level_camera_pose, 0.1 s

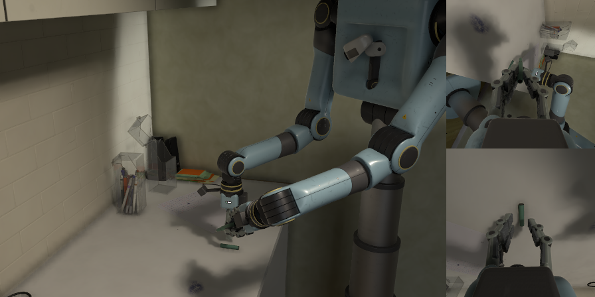R 24 703 1309, 0 100 0, -26 0 -96, 30. L 25 559 1089, -41 55 72, -27 -83 48, 9. Camera 755, 0 31 95, 100 0 0
R506676577500600500474500404030 L506640522459555572473417548009

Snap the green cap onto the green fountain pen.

R506676577499600500473500404030 L506640522459555572473417548000
